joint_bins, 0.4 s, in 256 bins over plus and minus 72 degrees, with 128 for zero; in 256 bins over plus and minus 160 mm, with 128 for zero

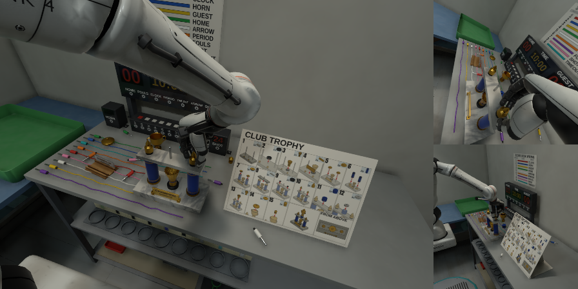R joints 26 7 116 28 64 -120, 537 -79 204, 2 -1 -100, 64 77 0, 31, tips 21 40 177, 34 93 178, 9 93 178, -14 57 93, -30 56 84. Torso joints 574. Base. Camera 92 -240 634, 77 16 -62, 26 -96 8

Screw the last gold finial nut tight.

126 142 110 106 160 93 40 128 132 128 128 124 128 128 124 128 128 128 128 128 128 128 128 128 128 128
